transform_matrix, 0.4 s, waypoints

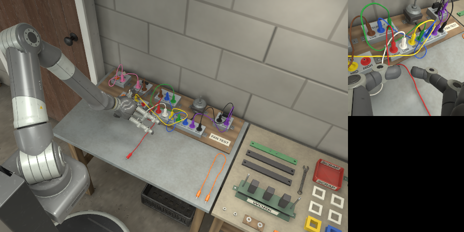R 613 -43 140, 63 -45 -64, -52 -85 8, 17, tips 0 -21 157, 30 125 157, 0 19 160, -30 124 157. Base. Camera -219 -559 1289, 59 25 -77, 46 -89 6
matrix: 0.578 -0.524 0.626 0.613 -0.285 -0.848 -0.446 -0.043 0.765 0.079 -0.639 0.140; gripper: 0.017; thumb: 0.000 -0.021 0.157; index: 0.030 0.125 0.157; middle: 0.000 0.019 0.160; ring: -0.030 0.124 0.157
base: 0.000 0.000 0.000

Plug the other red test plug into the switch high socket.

matrix: 0.799 -0.507 0.324 0.541 -0.437 -0.859 -0.268 -0.056 0.414 0.073 -0.907 0.134; thumb: 0.000 -0.022 0.157; ring: -0.030 0.125 0.157
